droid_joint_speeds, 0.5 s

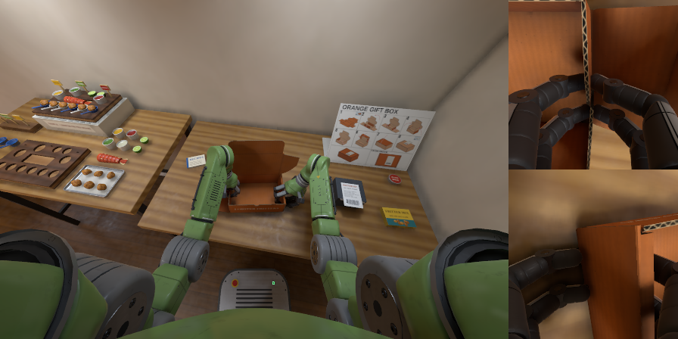R joints 6 -15 61 50 154 141 37, 434 -123 872, -20 47 -86, 9 88 46, 18, tips 19 -17 129, 18 17 128, -18 18 129, -18 -11 125. L joints -12 -18 66 60 129 136 51, 469 114 906, 1 -1 -100, 0 100 -1, 0, tips 19 2 142, 18 -11 142, -18 -9 143, -18 6 143. Torso joints 761. Base. Head 0 54. Camera 99 2 1598, 58 0 -81, 0 -100 0

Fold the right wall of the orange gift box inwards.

[-0.02, -0.11, 0.21, 0.04, -0.15, 0.22, -0.09, 0.73, 0.000, -0.017, 0.002, 0.000, 0.014, 0.004, 0.000, 0.026, 0.006, 0.000, -0.023, 0.004, 0.00, -0.03, 0.01, 0.02, 0.00, 0.00, 0.00, 1.00, 0.000, 0.000, 0.000, 0.000, 0.000, 0.000, 0.000, 0.000, 0.000, 0.000, 0.000, 0.000, 0.002, 0.000, 0.000, 0.000, 0.00, 0.00]
